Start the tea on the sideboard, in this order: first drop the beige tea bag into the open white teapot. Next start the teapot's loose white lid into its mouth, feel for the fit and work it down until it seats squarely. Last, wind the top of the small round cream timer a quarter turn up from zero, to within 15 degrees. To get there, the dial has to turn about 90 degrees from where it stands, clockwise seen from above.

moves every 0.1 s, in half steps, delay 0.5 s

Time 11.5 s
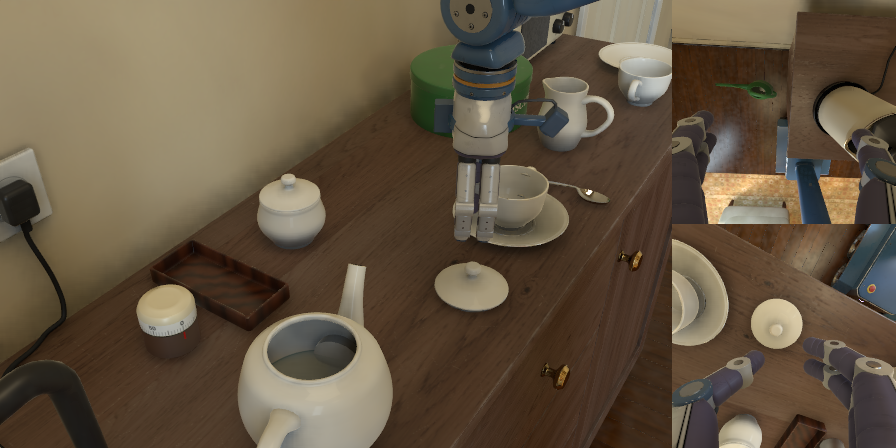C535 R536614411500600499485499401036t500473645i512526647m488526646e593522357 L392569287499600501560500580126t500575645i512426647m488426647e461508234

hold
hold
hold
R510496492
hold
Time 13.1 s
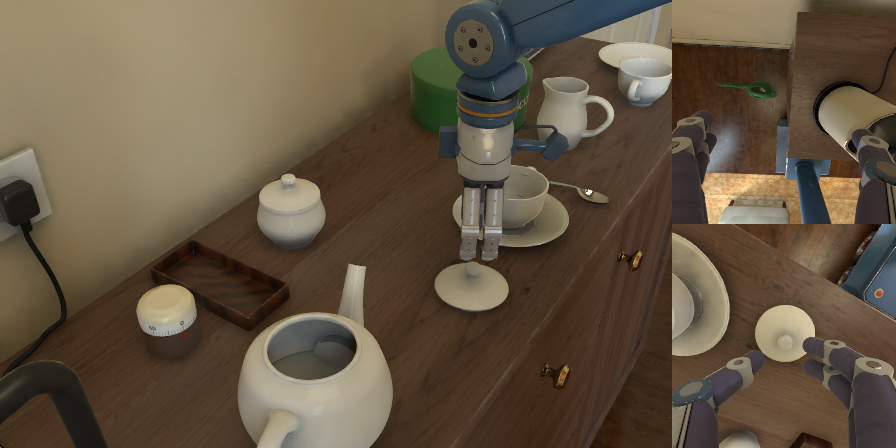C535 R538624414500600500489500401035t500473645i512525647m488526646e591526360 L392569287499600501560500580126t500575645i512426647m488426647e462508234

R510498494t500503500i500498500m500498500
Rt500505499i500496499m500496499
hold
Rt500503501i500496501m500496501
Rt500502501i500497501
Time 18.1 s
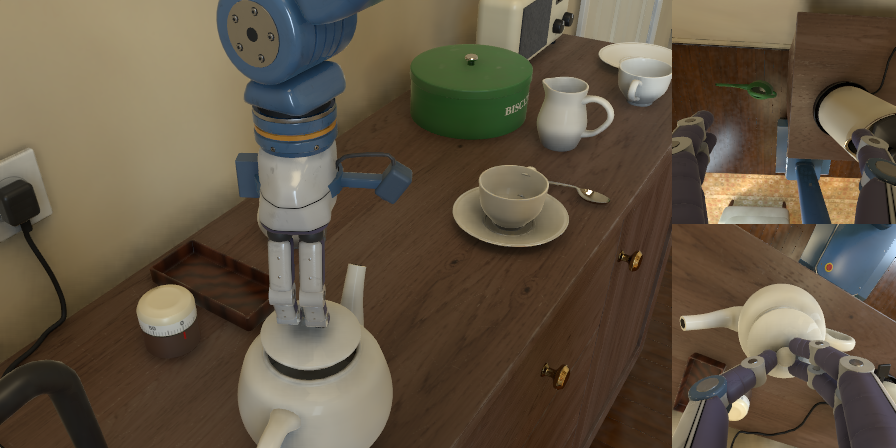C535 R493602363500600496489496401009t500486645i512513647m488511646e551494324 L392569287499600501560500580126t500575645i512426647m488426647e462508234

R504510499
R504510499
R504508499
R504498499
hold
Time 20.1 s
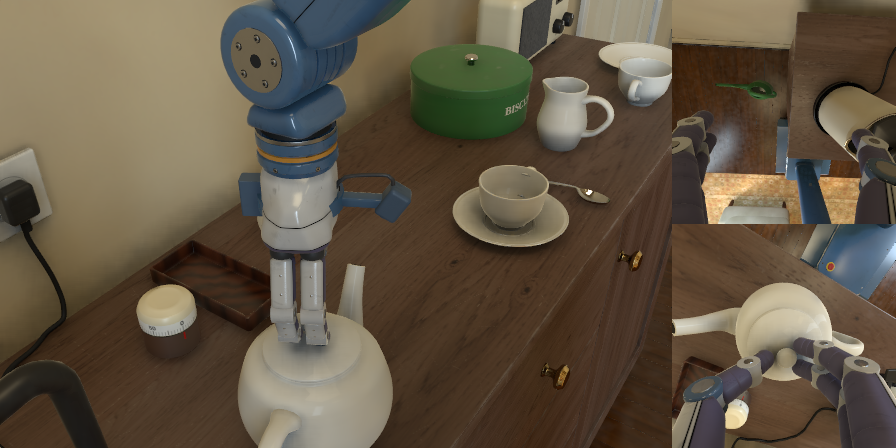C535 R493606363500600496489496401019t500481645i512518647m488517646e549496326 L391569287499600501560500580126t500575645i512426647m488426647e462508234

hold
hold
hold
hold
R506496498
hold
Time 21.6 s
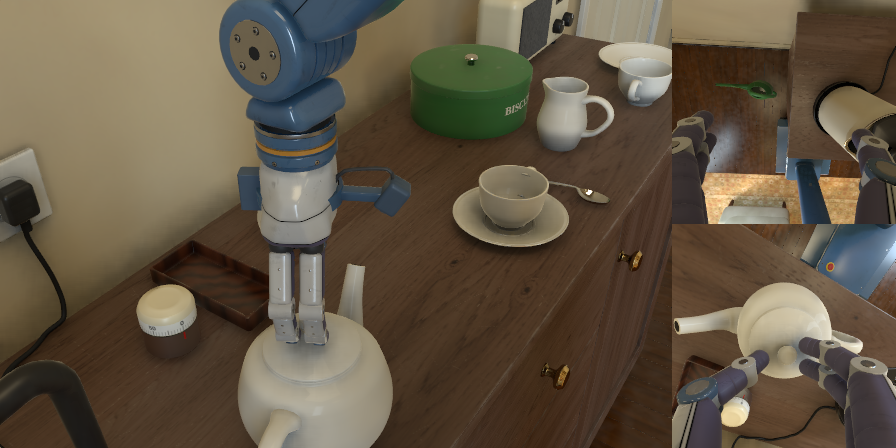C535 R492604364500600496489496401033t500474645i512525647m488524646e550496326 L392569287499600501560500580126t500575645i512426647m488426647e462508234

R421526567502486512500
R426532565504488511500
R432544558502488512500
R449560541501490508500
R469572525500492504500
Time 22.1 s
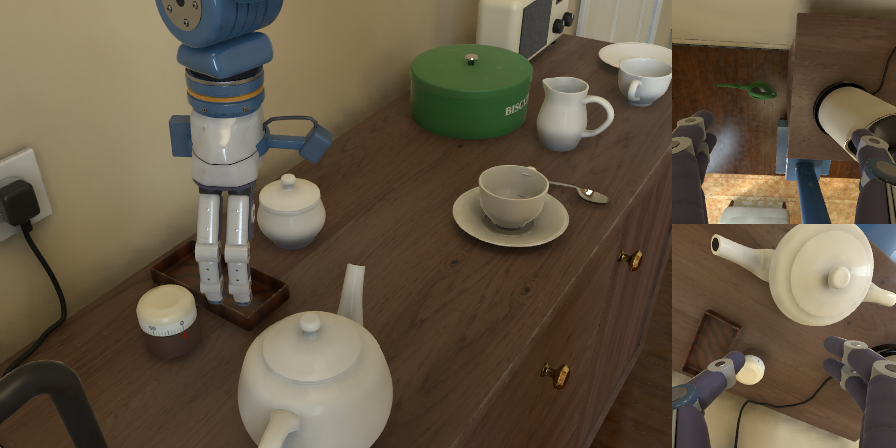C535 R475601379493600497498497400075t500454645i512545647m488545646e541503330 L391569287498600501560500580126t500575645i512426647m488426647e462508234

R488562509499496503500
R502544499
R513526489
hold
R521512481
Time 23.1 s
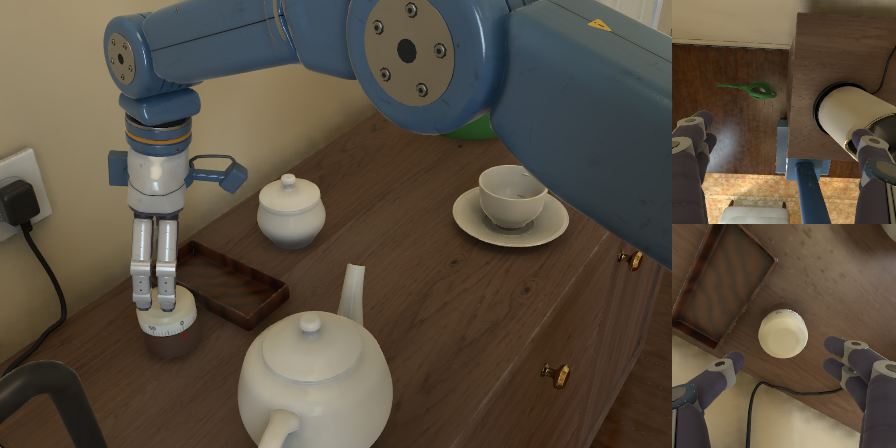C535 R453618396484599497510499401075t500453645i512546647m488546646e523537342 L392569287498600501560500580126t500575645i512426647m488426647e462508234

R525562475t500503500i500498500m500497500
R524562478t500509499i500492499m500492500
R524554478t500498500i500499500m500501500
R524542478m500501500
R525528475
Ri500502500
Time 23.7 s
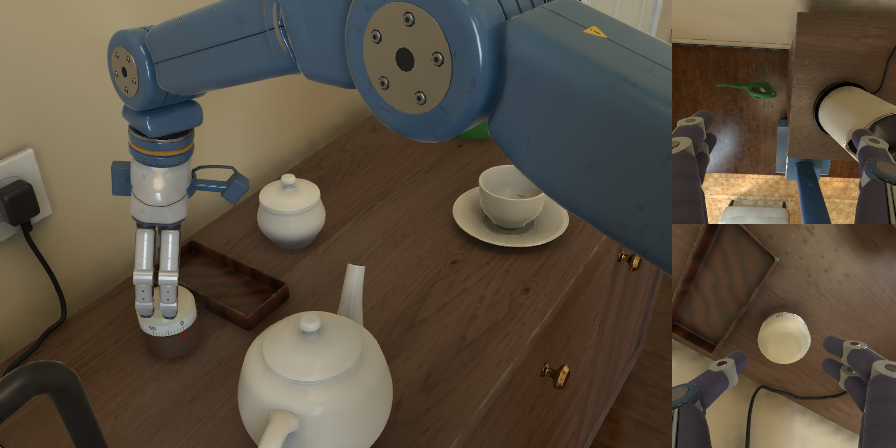C535 R453621397484599498510499400071t500456645i512545647m488544646e523538342 L392569287499600501560500580126t500575645i512426647m488426647e462508234

R526516477
hold
hold
Rt500506500i500494500m500494500
Rt500512500i500488500m500488500
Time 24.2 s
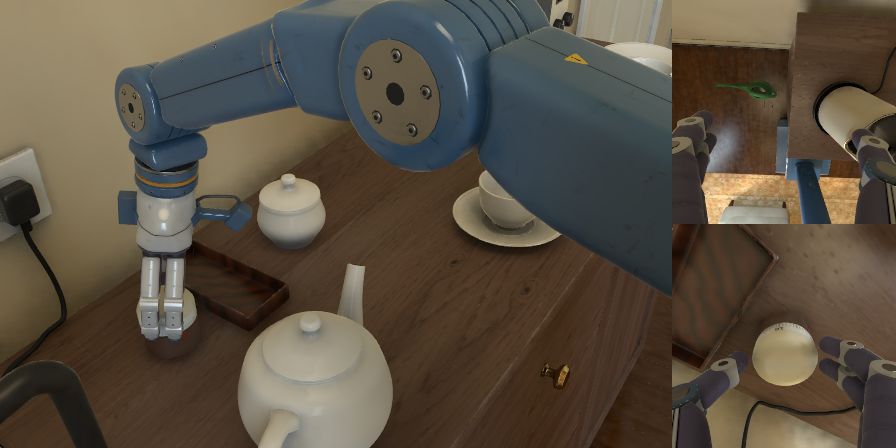C535 R452629397484599498510499400067t500457645i512541647m488542646e522543343 L391569287499600501560500580126t500575645i512426647m488426647e462508234

Rt500512500i500488500m500488500
Rt500501500i500499500m500499500
Rt500511498i500494499m500493499
Rt500522494i500486497m500485497
Rt500527492i500481495m500480495
hold
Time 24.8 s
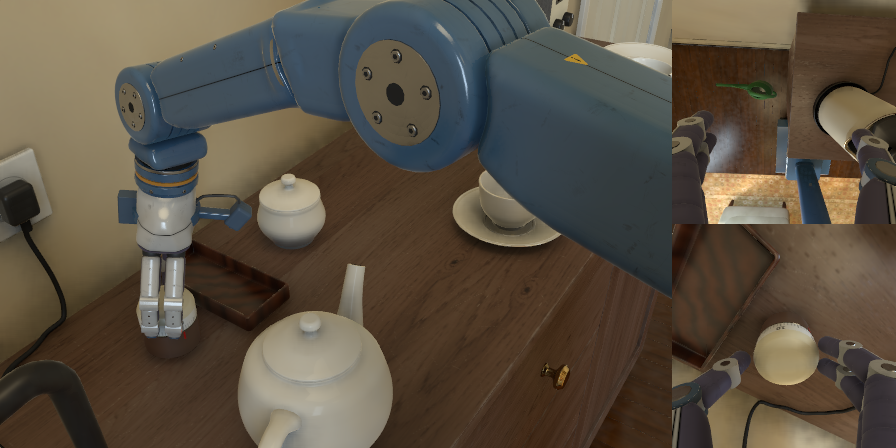C535 R452629397484599498510499400060t500461646i512538647m488538647e522543343 L391569287499600501560500580126t500575645i512426647m488426647e462508234

Rt500528492i500477495m500476495
hold
hold
R527522475
R527532475
R528540472
R528546472
R528548472
R529548474
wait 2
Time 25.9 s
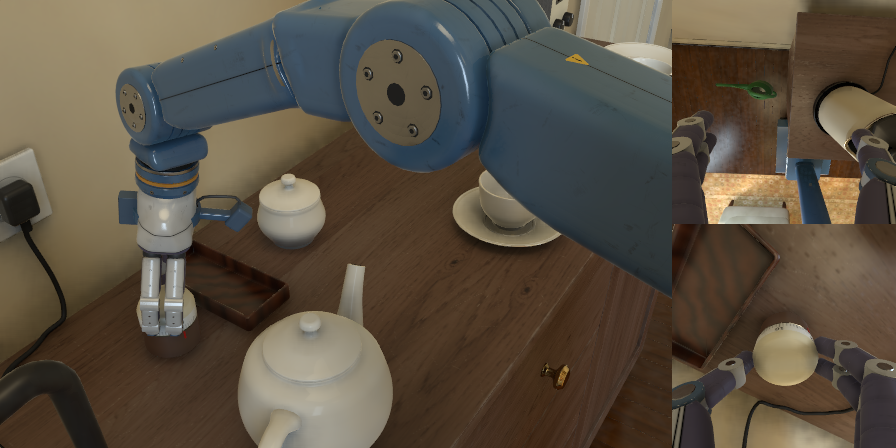C535 R452630397483599498510500400054t500465645i512535646m488536646e522544343 L392568286498600501560500580126t500575645i512426647m488426647e462508234

R529552474
R530556473492502490500
R529556474492516490500
R529556474494532490500
R527554475495540491500
R527554477495542491500
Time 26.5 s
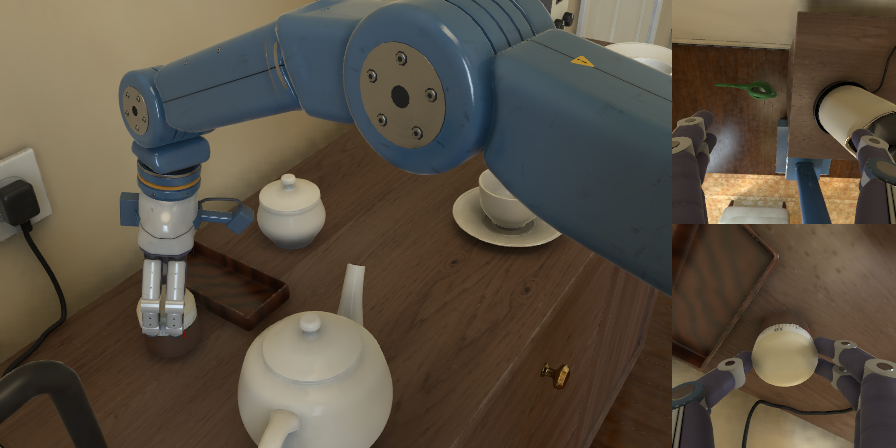C535 R452630397482598499510500400053t500464645i512535646m488535646e522544343 L392568286498600502560500580126t500575645i512426647m488426647e461508234

R526552477495544493500
R524552478495544493500
R524550480493544492500
R523550481493544492500
R523550481495544491500
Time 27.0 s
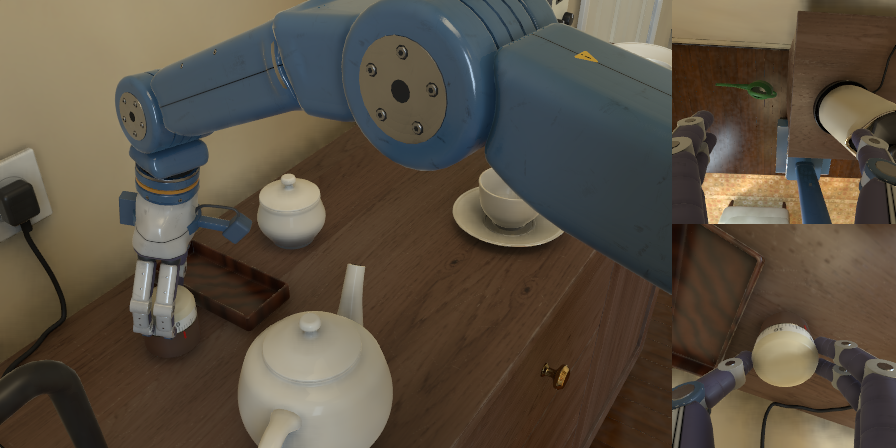C535 R452630397482598502489500401053t500465645i512535646m488535646e521543343 L392568286498600502560500580126t500575645i512426647m488426647e461508234

R523550481495542493500
R524550480495544493500
R525550482493544492500
R525550482493544492500
R525550482493542492500
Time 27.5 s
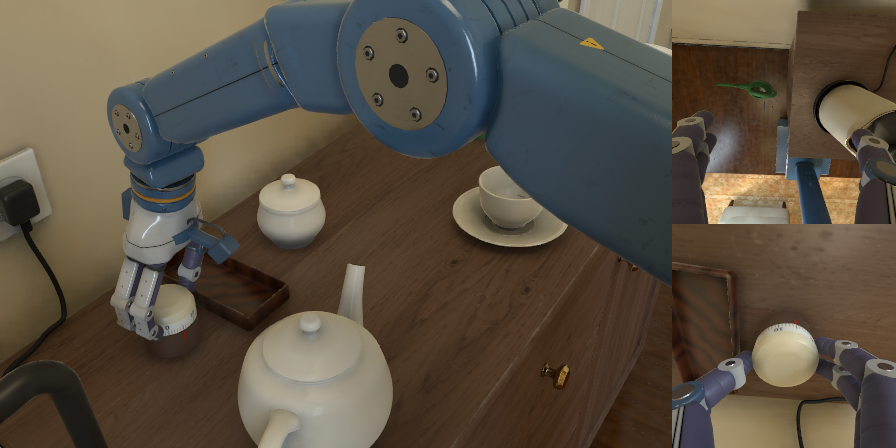C535 R452630397484598509453500412053t500465645i512535646m488535646e521540341 L392568286498600502560500580126t500575645i512426647m488426647e461508234

R527550481495544491500
R527550481495544491500
R529552480495544491500
R529552480493544492500
R531554480493544492500
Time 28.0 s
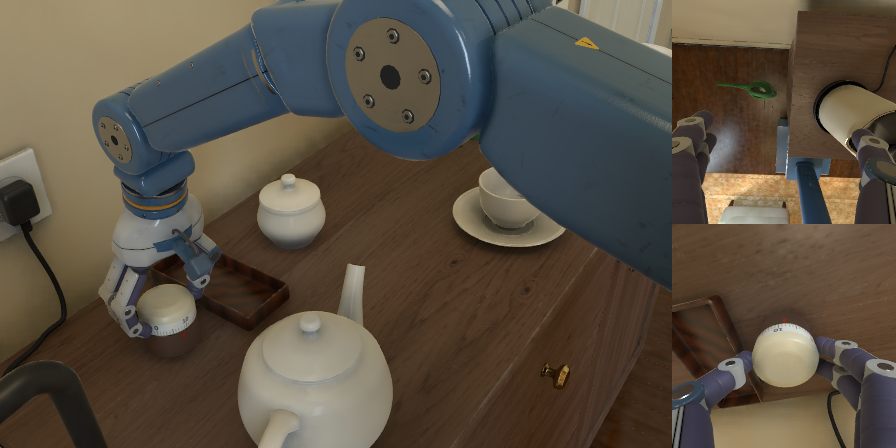C535 R452630397487598513427500431053t500465645i512535646m488535646e519539339 L392568286498600502560500580126t500575645i512426647m488426647e461508234

R532554477492544490500
R534556476492544490500
R536556476492540490500
R536556476494528490500
hold
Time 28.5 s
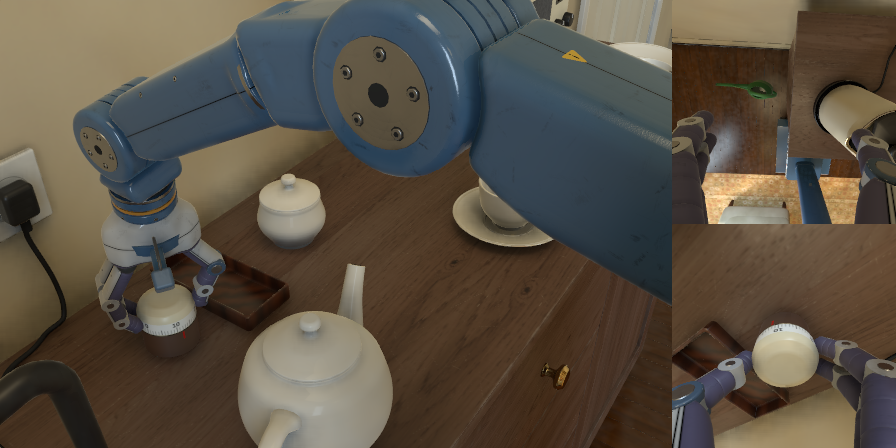C535 R452630396493598517406500466053t500465645i512535646m488535646e518540338 L392568286498600502560500580126t500575645i512426647m488426647e461508234

hold
R538556477
hold
hold
R533536479493500492500t500521495i500483497m500483497
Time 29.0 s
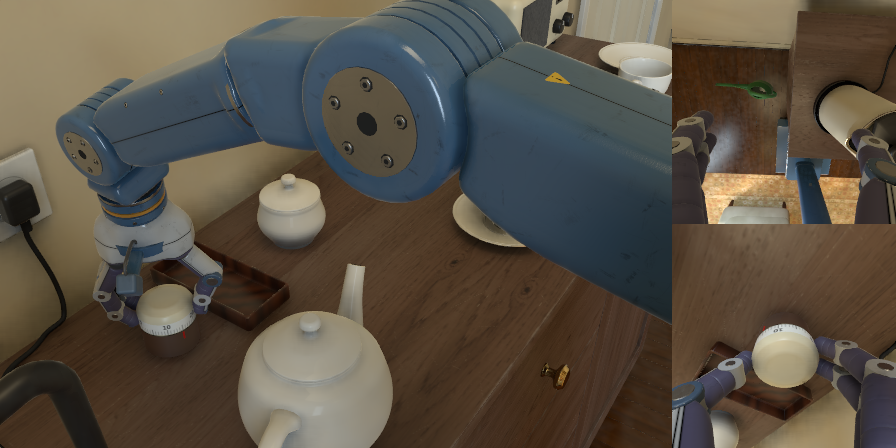C535 R452630396499598518400500495053t500465645i512535646m488535646e516544337 L392568286498600502560500580126t500575645i512426647m488426647e461508234

R529520480495500493500t500507499i500494500m500494500
R527516481t500499500i500501500m500501500
R528510479t500497500i500503500m500503500
R529494476t500496500i500505500m500505500
R527472477t500487500i500513500m500513500
R530452478t500489500i500511500
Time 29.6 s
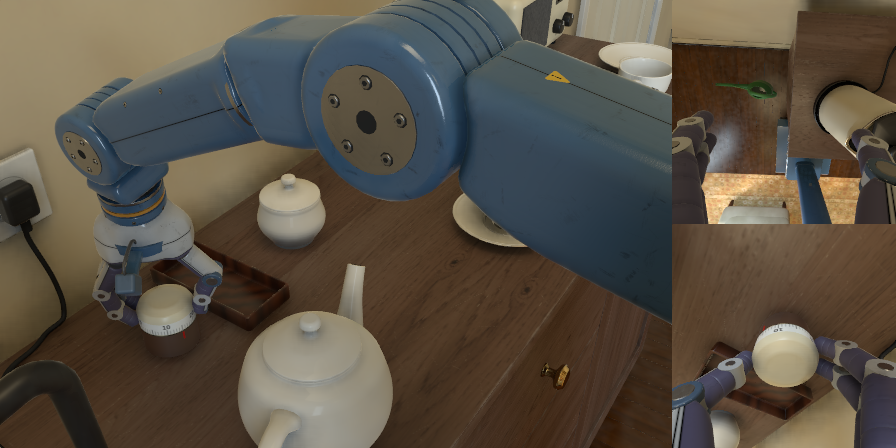C535 R452630396499598518400500495054t500465645i512535646m488536646e516543337 L392569286499600501560500580126t500575645i512426647m488426647e461508234

R533442475497500497500i500507500m500507500
R539438468499500498500t500498500
R543446462499500498500
R544458464
R536476471
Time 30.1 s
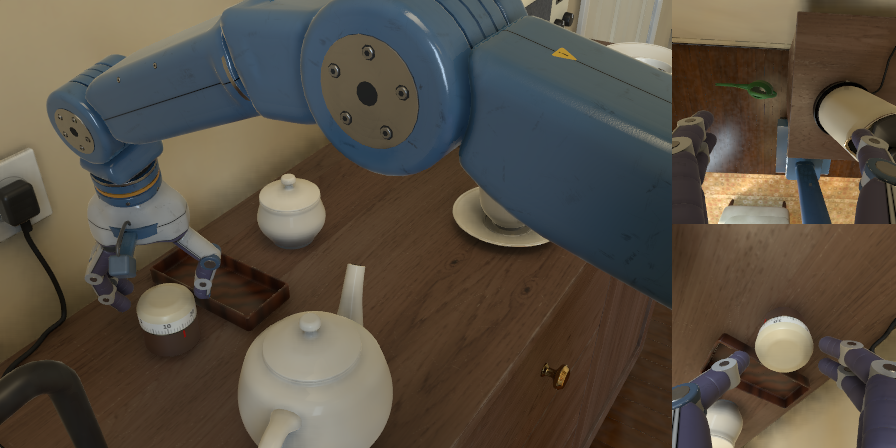C535 R452625396499598518400500495065t500458645i512541646m488541647e517539336 L392569287499600501560500580126t500575645i512426647m488426647e462508234

R521490483
hold
hold
hold
R505496496
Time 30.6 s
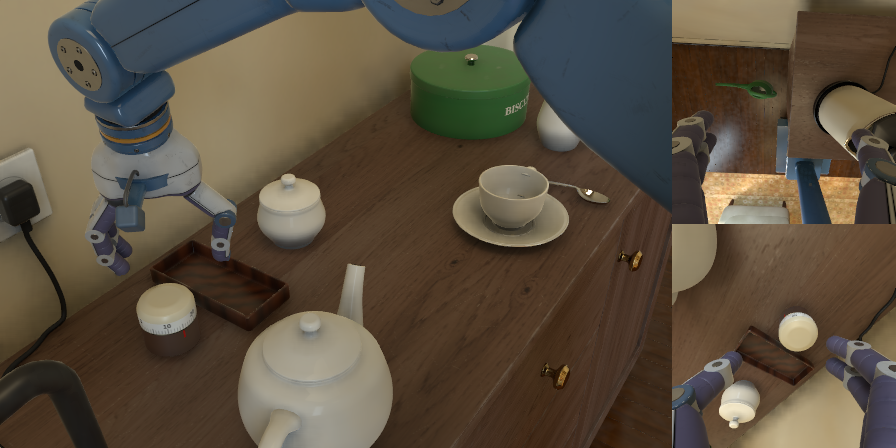C535 R458609391498598519400499495080t500451645i512548646m488548647e523521331 L392569286499600501560500580126t500575645i512426647m488426647e461508234

hold
hold
R503498497
hold
hold
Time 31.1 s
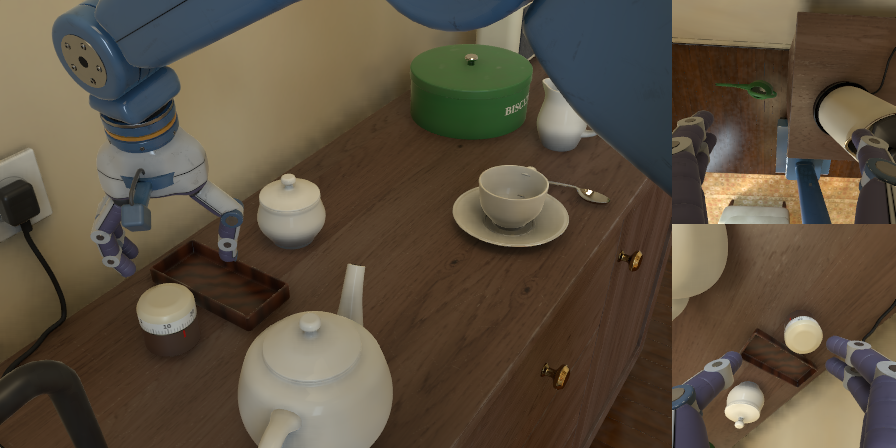C535 R460608390499598518400500495080t500451645i512548646m488548647e524518330 L391569287499600501560500580126t500575645i512426647m488426647e462508234

hold
hold
hold
hold
hold
hold
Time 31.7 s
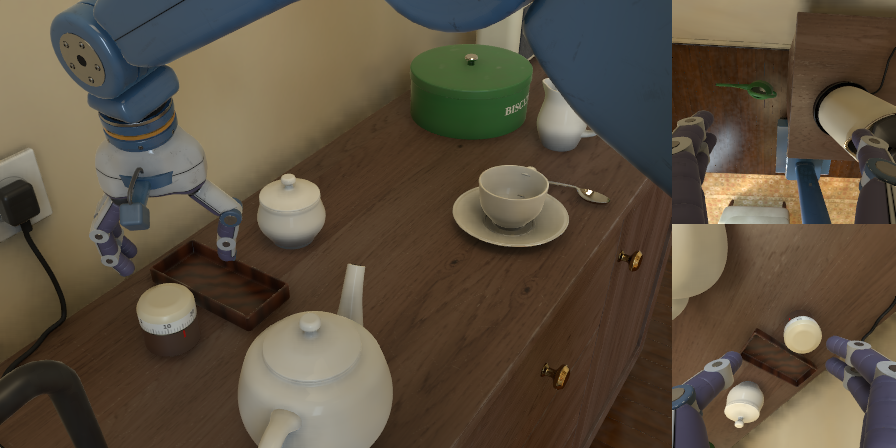C535 R460608389499598518400500495080t500451645i512548646m488548647e524518330 L391569287499600501560500580126t500575645i512426647m488426647e462508234

hold
hold
hold
hold
hold
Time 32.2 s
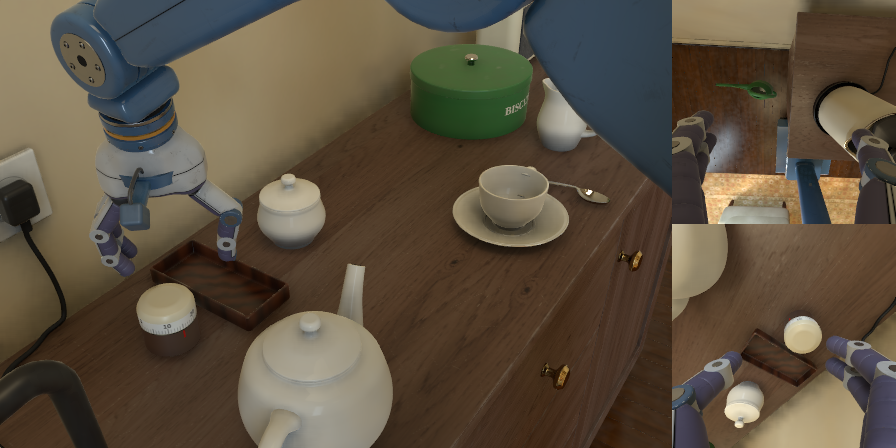C535 R460608389499598518400500495080t500451645i512548646m488548647e524518330 L391569287499600501560500580126t500575645i512426647m488426647e462508234

done
